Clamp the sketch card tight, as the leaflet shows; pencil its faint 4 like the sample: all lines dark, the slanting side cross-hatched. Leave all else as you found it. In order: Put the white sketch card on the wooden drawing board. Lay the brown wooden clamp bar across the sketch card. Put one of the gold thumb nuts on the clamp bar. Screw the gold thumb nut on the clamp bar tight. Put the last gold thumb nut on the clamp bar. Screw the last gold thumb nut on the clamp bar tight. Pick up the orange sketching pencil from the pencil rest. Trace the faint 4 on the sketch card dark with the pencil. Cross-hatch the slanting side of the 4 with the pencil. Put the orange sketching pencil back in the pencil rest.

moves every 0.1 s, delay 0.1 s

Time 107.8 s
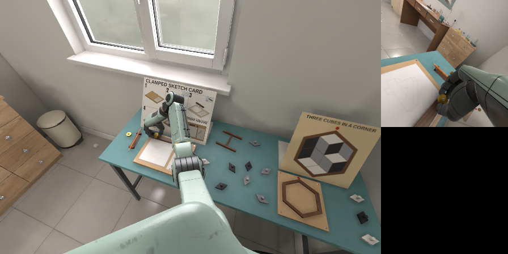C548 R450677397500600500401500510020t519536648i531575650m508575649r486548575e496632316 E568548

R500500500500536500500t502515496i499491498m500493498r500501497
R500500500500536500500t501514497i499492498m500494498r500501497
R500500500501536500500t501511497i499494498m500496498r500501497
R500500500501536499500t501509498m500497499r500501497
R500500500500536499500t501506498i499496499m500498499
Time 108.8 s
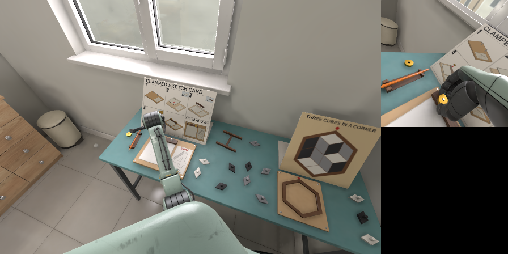C548 R450677397499600500490500599022t519535649i531575650m508576649r486552568e488651293 E568548

R501500500500536499500t501507499i499496499
R500500500500537499500t501505499i499497499m500498499r500499500
R500500499500537499500t501504499m500499499r500499502
R501500499500537499500t501503499i499498499r500499503
R500500500500537500500m500499500r500499504
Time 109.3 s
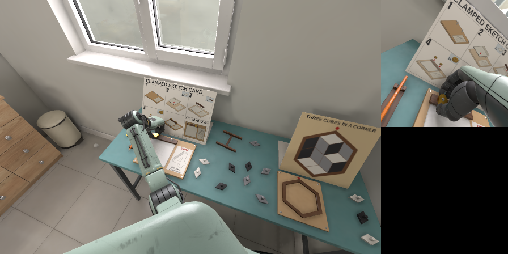C548 R450677397500600500556500583022t520534649i531575650m509576649r486551568e477644297 E568548

R500500500500536500500t500505499r500499502
R500499500500531499500t500503500i500499500r500500499
R500499500499525500500t501500500i500501500m500501500
R500500500499523500500t501500500r500501498
R500500500500516500500t501499500i500501500m500501500
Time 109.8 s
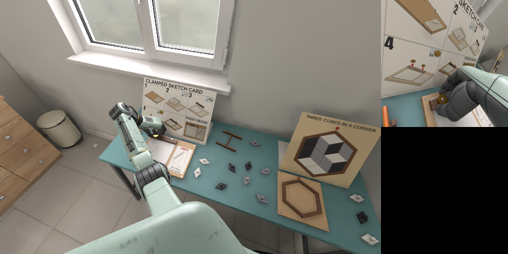C548 R450677397500600501594500534024t519533649i531576650m509576650r486550570e467627309 E568548

R500499500500497500500i500502500m500502500
R500499500500482500500t500497500i500503500m500503500
R501499499500477500500t500496500i500506500m500505500r500499502
R501500499500472500500r500498506
R500501500500468500500t500499500r500498507
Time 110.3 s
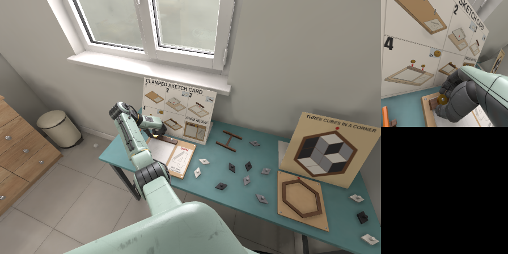C548 R450677397500600500591500542031t520530649i531580650m509580650r486551569e468630307 E568548

R500501500500465500500r500499507
R500500500500463500500
R500500499501462501500r500500503
R501500499501463501500
R501500500500463501500
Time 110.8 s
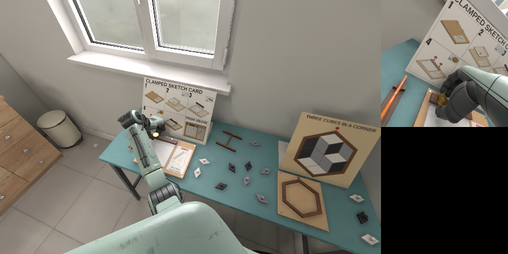C548 R450677397500600500544500590035t520529649i531583650m509583650r486549579e479646296 E568548

R500500501500464501500
R500500500500465501500
R500500500500465501500
R501500500500465501500
R501500500500465501500
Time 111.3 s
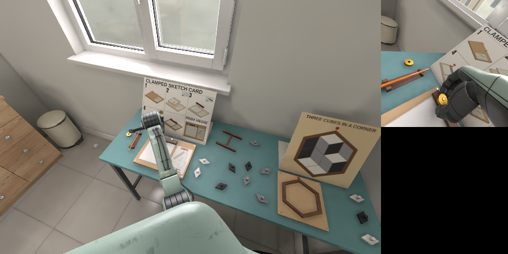C548 R450677397501600500477500597035t520529649i531583650m509583650r486549579e489651293 E568548

R500500500499465501500
R500500500499465501500
R500500501499464501500
R500500501499464501500t500503500i500497500m500498500
R500500500499464501500t500506500i500494500m500495500
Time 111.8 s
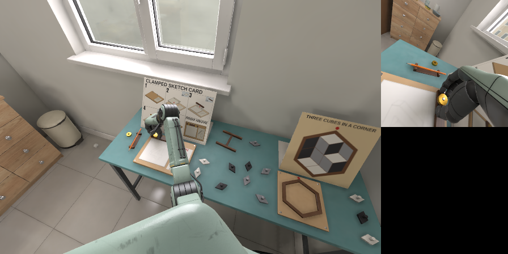C548 R450677397501600501420500560034t520529649i531583650m509583650r486549579e495645302 E568548

R500500500499464501500
R500500500499467500500t499505500i500494500m500495500
R500500500499471500500t499500500i500495500m500495500
R500500500499474500500i500499499m500495500
R500500500499483501500t500512497i499494498m499497498r500500499
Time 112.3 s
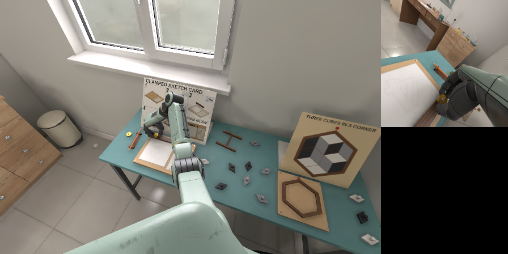C548 R450677398500600501400500500023t521534649i531576651m509576650r486549579e495629318 E568548

R501500499t501525492i498489496m499493496r500500496
Rt503535487i497484495m499488494
Rt503532488r500500496
R499499499500501500500i498483494m500486494r500500497
R499499499500510500500i498483494r500500497
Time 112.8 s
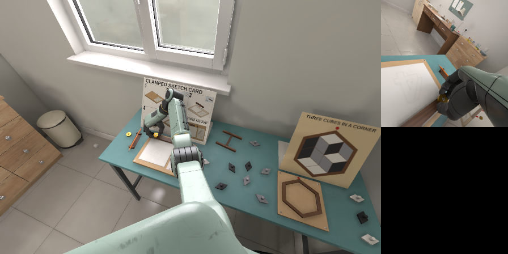C548 R450677397500600500401500485018t520538648i531575650m507575649r486549575e495623322 E568548

R499499499500521500500r500501497
R500499499500527500500t504530489i497485495m499487495r500501497
R500500499500532500500
R500500500500535500500t504527490i497487496m499488495r500501497
R500500500500537500500t504526491
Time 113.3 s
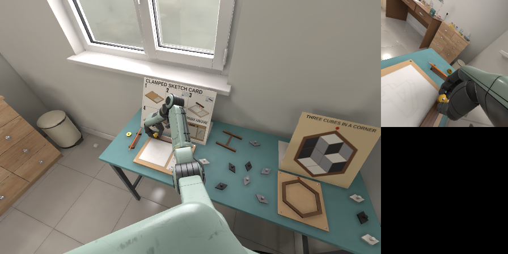C548 R451677397500600500403500525018t519538648i532574650m507575649r486550571e496637312 E568548

R499500500500537500500t504525491m500489495r500501498
R499500500501536500500t503523492i497487496m500490496r500501499
R500500500501536500500r500501499
R500499500500536500500t503524492
R500500500500535499500
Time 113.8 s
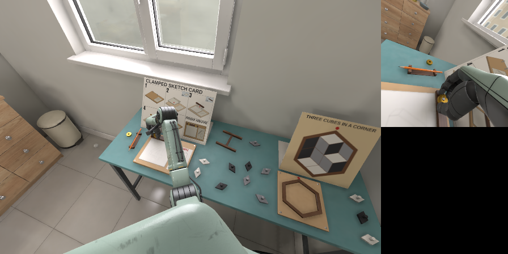C548 R450677397499600500442500581018t520537648i531575650m507575649r486551568e494649297 E568548

R500500500500535499500
R500500500500535499500
R500500500500535499500
R501500500500536499500
R501500500500537499500
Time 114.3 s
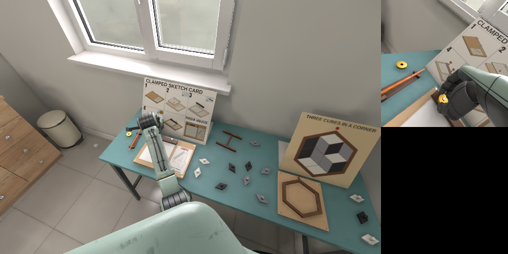C548 R450677397499600500505500600018t519537648i531575650m507575649r486552567e486650293 E568548

R501499500500537499500
R501500500500538499500t505523492
R501500500500538499500
R502499499499537499500
R502499499499535500500t509524492m500490496
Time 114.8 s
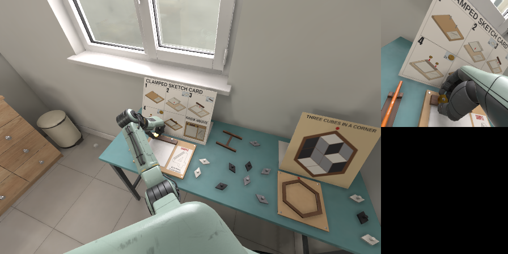C548 R450677397500600501569500572018t516537648i531574650m507575649r486552567e474641299 E568548

R502499499500531500500
R501499500500526500500
R500499501499524500500t513524493
R500499501499518500500t515523493m500493497
R501499501499509500500t517523493
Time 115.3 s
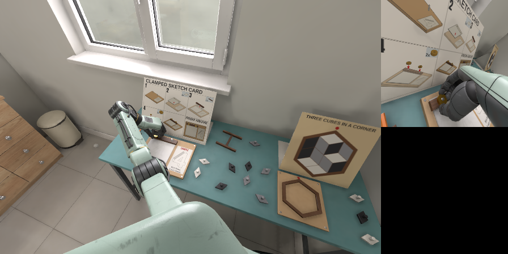C548 R450677397500600501597499524017t512538648i531574650m508573649r486552567e465623311 E568548

Rt517522493i497488496
Rt518522493m500494497
hold
Rt509511498i498494498m500497499
Rt499500500i500499500m500500501
Ri500501500m500501500
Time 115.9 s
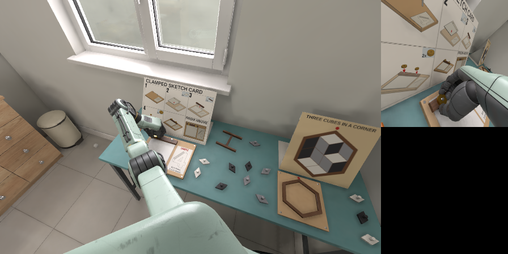C548 R450677397501600500599499517018t512537648i531575650m508573649r486552567e464619313 E568548

Rt501500500
R500500500500500501500t502500500i500501500m500501500
Rt502500500i500501500m500502500
Rt503496500i500506500m500506500r500500501
Rt506493500i499508500m500509500r500498506
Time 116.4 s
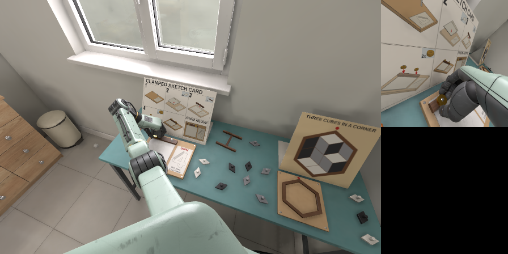C548 R450677397500600500599500517023t511534648i532576650m508575649r486552567e465619313 E568548

Rt509494500i499505500m500506501r500497508
Rt506497500r500497508
Rt502500501r500499506
Rr500500504
Rt500501500
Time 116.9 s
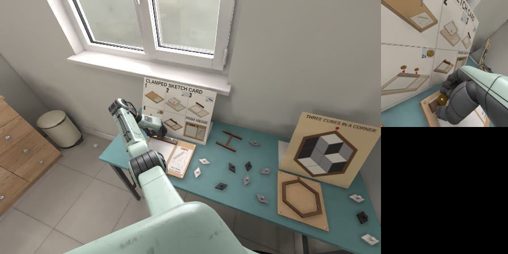C548 R450677397500600500599500517035t519528649i531583650m508583650r486548578e465619314 E568548

Rt500501500
Rr500500501
R500500500500495500500
R499499500500485500500
R500499500500478500500
R500499500501476500500
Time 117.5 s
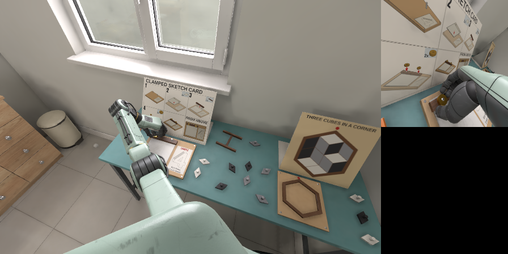C548 R450677397500600500596500527034t519529649i531583650m508583650r486548580e466624311 E568548

R500500500501472500500
R500501500500467500500
R501501499500464500500t500504500i500496500m500497500
R501500499500462500500t500506500i500494500m500495500
R501500500501467500500i500494500m500495500
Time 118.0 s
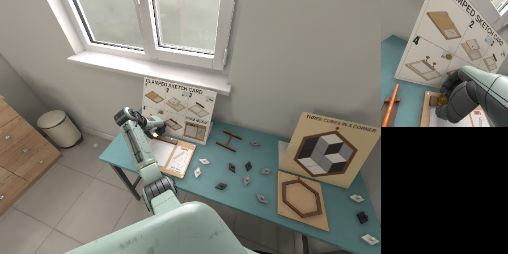C548 R450677397500600500565500576033t519530649i531582650m508582650r486548580e475642299 E568548

R501500500501483501500t500505500i500494500m500495500
R500500500t500500499i500494500m500495500
R500500501500500500500i500499500m500498500
R500500500500506500500t501512497i499494498m500496498r500500499
R500500499500522500500t502525493i498490496m500492496r500500496
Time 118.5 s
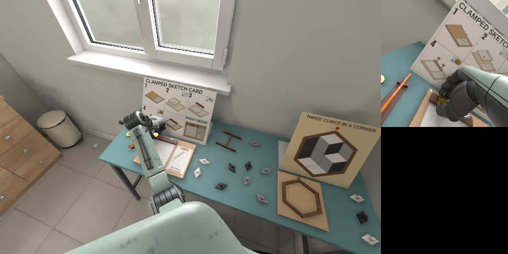C548 R450677397500600500540499592024t520533649i531575651m508576650r486548580e480647295 E568548

R499500500500534500500t504535488i497484494m499486494
R499500500500537500500i497484494m499486494r500500496
R501500500500537500500r500500497
R502499499499532500500t511530489m500485493r500500497
R502499498499527500500t515530489r500501497
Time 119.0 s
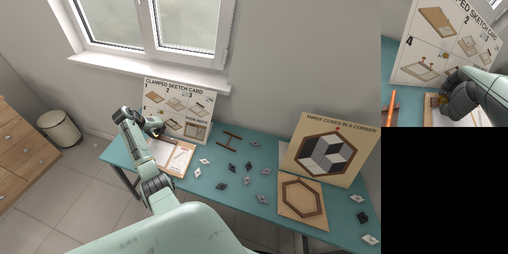C548 R450677398499600501583500556016t511538647i531572649m507576650r486548575e471635303 E568548

R502499498499525500500t517530489r500501497
R502499498499523500500
R502499497499515500500t519530489m499483493r500501497
hold
Rt521531488r500501498
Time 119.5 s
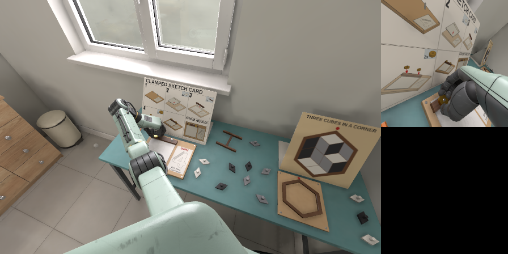C548 R450677398500600501598500518017t510538647i532572649m509576649r486550570e465619313 E568548

Ri497485494m498485493r500501498
Rt514524492i497488496m499489495r500501499
Rt505508499i499496499m500496499
Rt499499500i499500500m501501500r500499501
hold
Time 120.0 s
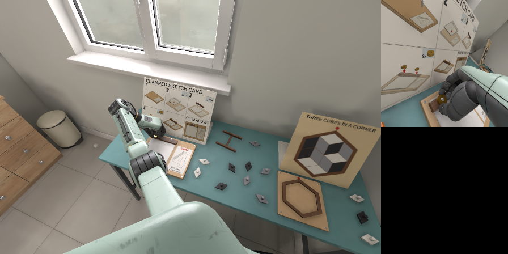C548 R450677397500600500599500517017t513538648i532574650m508574649r486551568e465620313 E568548

Rt501500500i500501500m500501500
Rt501500500m500501500
Rt501498500i500503500m500503500
Rt504493500i500507500m500508500r500499503
Rt507490500i499510500m500509500r500499506
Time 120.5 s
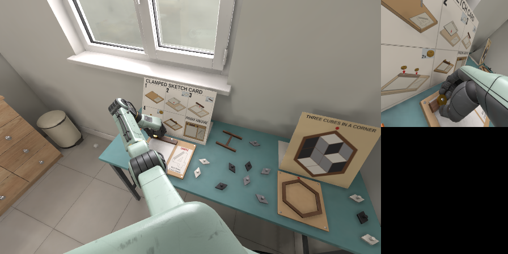C548 R450677397500600500599500517024t511534648i531577650m508578649r486550569e464619314 E568548

Rt506493500i500506500m500506500r500499507
Rt504498500m500502500r500499507
Rt502501501
Rr500500503
Ri499500500
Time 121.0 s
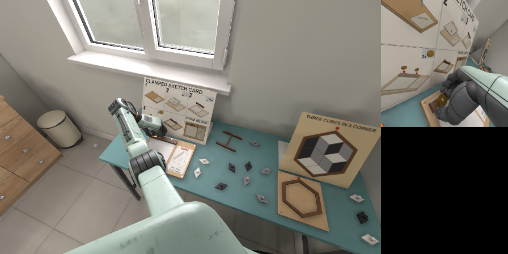C548 R450677397500600500599500516038t519527649i531585650m508585649r487548579e464619314 E568548

Rr500500501
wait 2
R500494500500497500500
R500487500500493500500
R500479500500488500500
R498473500500484500500t500498500i500502500m500501500
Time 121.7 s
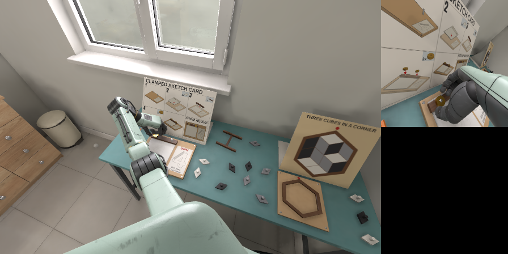C548 R450673397500600500597500524038t519528649i530585650m508585649r487548579e465621312 E568548

R485476502499479501500t500497500m500502500
R471483505498474501500
R459494507498470501500
R452504507498466502500
R450509507499464502500
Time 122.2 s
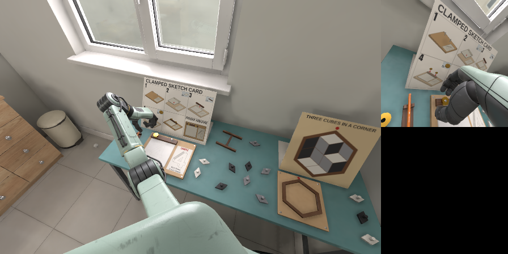C548 R436664400499600497575503566043t519525649i530587650m508587649r487548579e464625308 E568548

R449510507501463501500
R448510507504463501500
R450511507505466501500
R468512504504478501500
R487512502502491501500
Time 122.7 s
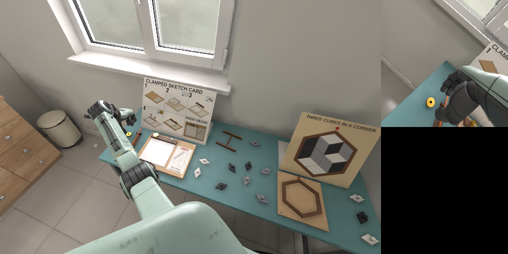C548 R409670404501600499518501598043t519525649i530587650m508587649r487548579e459624306 E568548

R497508500
hold
R500500500501500501500
hold
hold
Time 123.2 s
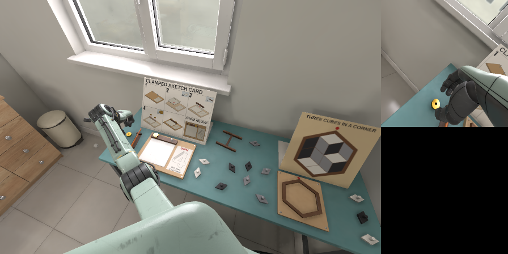C548 R407672404500600500514499599043t519525649i530587650m508587649r487548579e459625305 E568548

hold
R500512501
R500523503
R500526503
R500522501
R500515500
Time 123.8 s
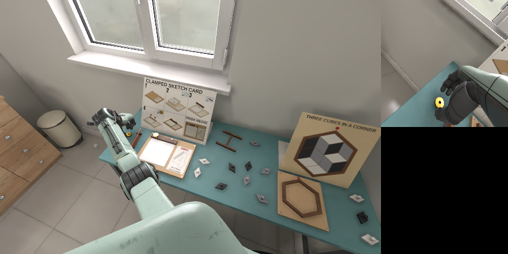C548 R407680405500600500514500599043t519525649i530587650m508587649r487548579e459625305 E568548

R500507500500500501500
R500502500
hold
hold
Rt501505500i500497500m500497500
Rt501507500i500495500m500496500
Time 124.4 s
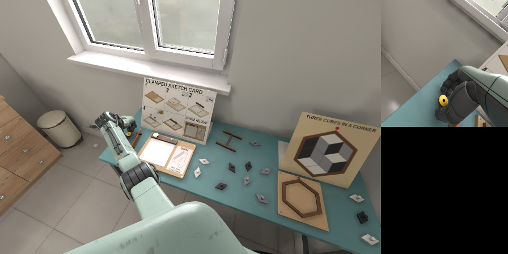C548 R407684406499600500514500599043t519525649i530587650m508587649r487548579e459625306 E568548

Rm500496500
Rt500506500i500495500m500496501
Rt500505499i500495500m500496500
Rt500506500i500495500m500495500
Rt500505500i500495500m500495500
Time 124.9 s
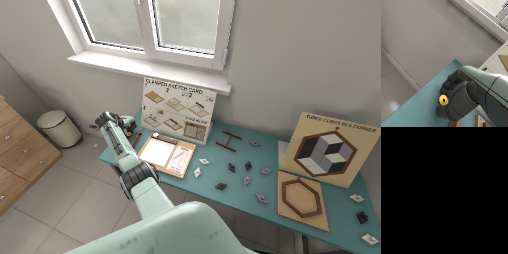C548 R407684405499600500514500599029t520532649i530579650m508581650r487548579e459625306 E568548

Rt500504500i500495500m500495500
Rt500501500i500495500m500499500
R501502500t500505498i500499499m500498499
Rt501512497i500497499m500495498r500500498
Rt501519495i499494498m499492497r500500496
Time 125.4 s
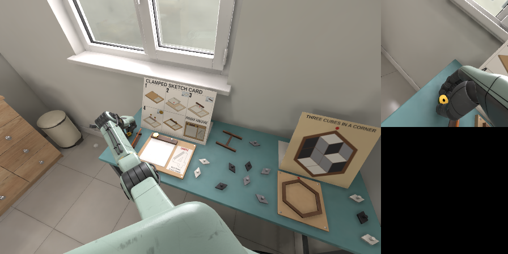C548 R407684406499600500514500599023t520534649i531574650m508577650r487548579e459625306 E568548

Rt501519495i499492498m499491497
Rr500500496
R500500500r500500497
R500497500r500500497
R500492500t501515496m500492497r500501497
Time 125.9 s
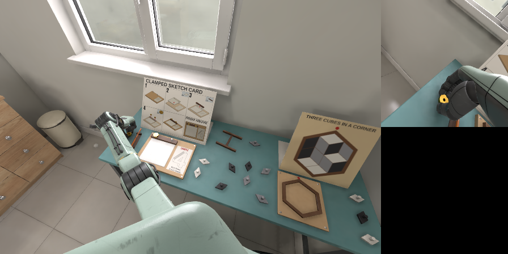C548 R407684405499600500514500599019t520537649i531574650m508577650r487548574e459625306 E568548

R500488500t501512496i499495498m500493497r500501497
R500485500r500501497
R500483500r500501497
R500486500t501513497r500501498
hold
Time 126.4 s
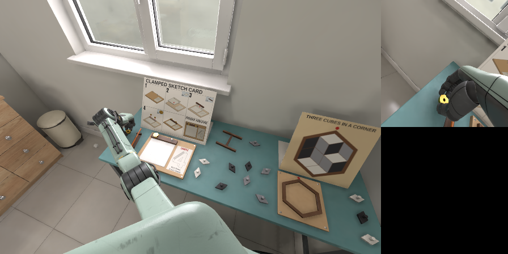C548 R407678405499600500514500599020t519536648i531574649m508577650r486550569e459625305 E568548

R500498500r500502499
hold
hold
R508491498501497501500
R516481496502493502500
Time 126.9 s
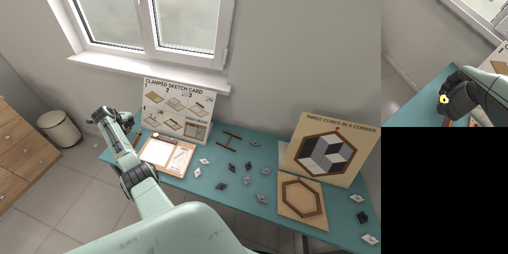C548 R407676405500600500514500599020t519536649i531574649m508577650r486552567e459625306 E568548

R521482494503490503500t502514496i499494498
R525490493504487503500t502516496m500492497
R528497492505485502500t502518495i499493498m500491497
R531498491505481501500i499492498
R536496491505477499500t502518495
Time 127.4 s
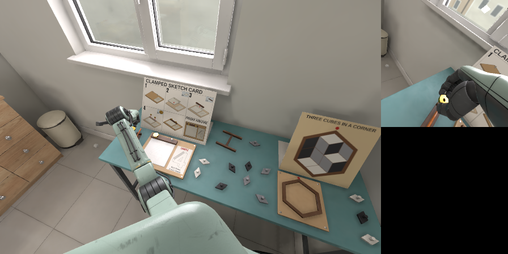C548 R419670402495600507493493600019t520536649i531574649m508577650r486552567e472640299 E568548

R538495490504474497500
R537496490503473496500
R536497491503473494500
R536496491502472493500
R536496490501470492500
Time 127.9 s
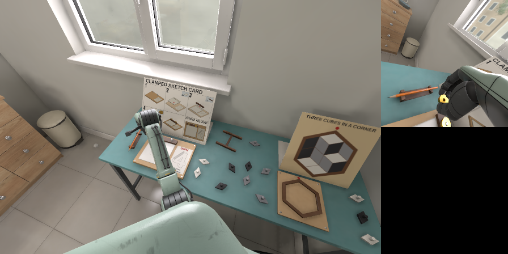C548 R438668397497599513447487584019t520537649i531573650m509577650r486552567e488651294 E568548

R537496491499468492500
R539496491497467492500
R540495491495465494500
R540495492492465496500
R540495493489466499500
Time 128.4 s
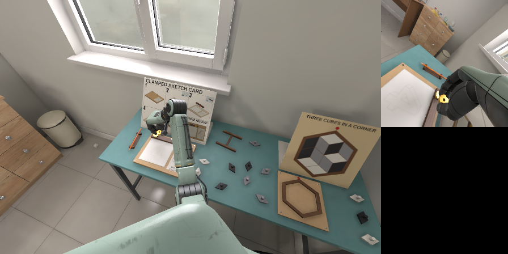C548 R459666392503599512407498538019t520537649i531573650m509577650r486552567e500647302 E568548

R533498494490471501500
R520502496494483502500
R509504498497493501500
Rt502515496i498493498
Rt502512497i498495498m499492497
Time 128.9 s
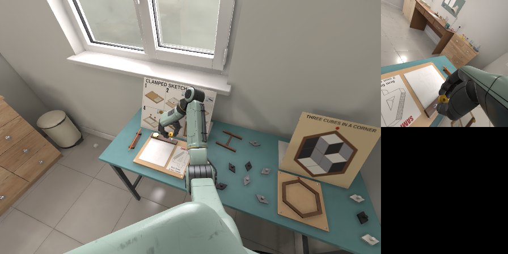C548 R473666388500600500400500497019t520537649i531573650m509577650r486552567e507637313 E568548

hold
Rm499493497
Rm500493497
hold
hold
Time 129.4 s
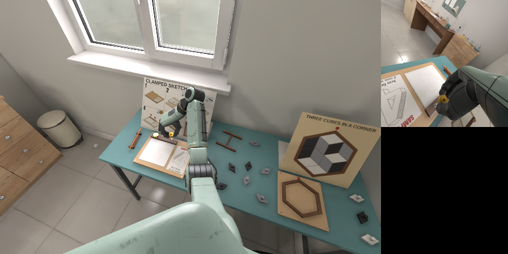C548 R474666388500600500400500497020t520536649i530574650m508576650r486552567e507637313 E568548

R501507499
R502514499
R501514499
R500509499
R500507499
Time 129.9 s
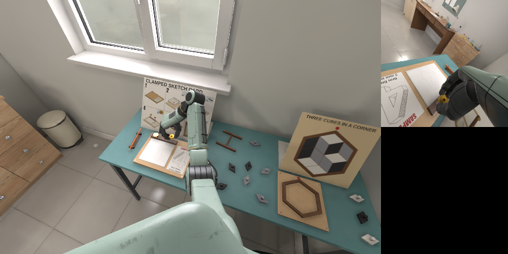C548 R474671388500600500400500497020t520536649i530574649m508576650r486552567e507638312 E568548

R500507500
R500507500
R500506500
R500505500
R500504500
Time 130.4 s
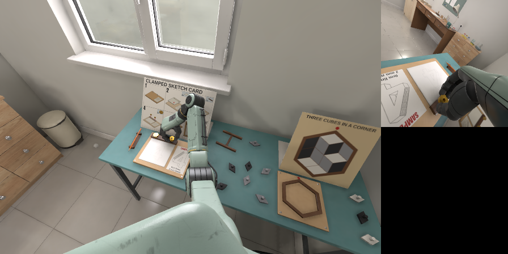C548 R474675388500600500400500497020t520536649i530574649m508576650r486552567e507639311 E568548

hold
hold
hold
R500499499500517500500t500510498i500496499m500495498
R500499499500534500500t500503499i500499499m500498499
